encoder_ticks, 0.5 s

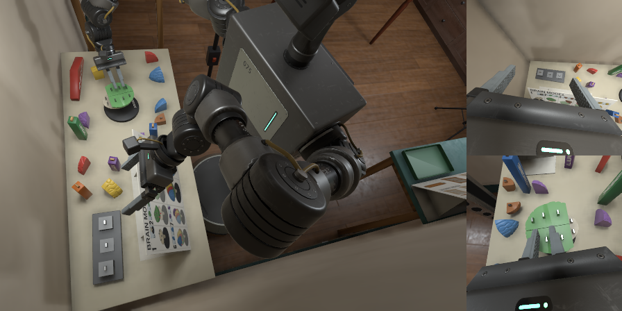R joints 68 75 -113 83 -35 39 -164, 377 -489 944, 3 65 -76, 100 -6 -1, 20. L joints 129 5 -102 127 -83 -13 5, 521 57 1328, 70 0 -71, -32 -89 -31, 110. Torso joints 919. Base. Camera 522 259 1955, -37 -23 -90, -83 51 21
2823,2902,761,2988,1646,2491,181,20,3513,2101,885,3489,1101,1902,2108,110,919,0,0,2048

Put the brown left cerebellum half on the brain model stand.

2820,2890,760,2970,1647,2501,182,20,3506,2101,882,3473,1104,1899,2091,110,919,-110,-10,2170
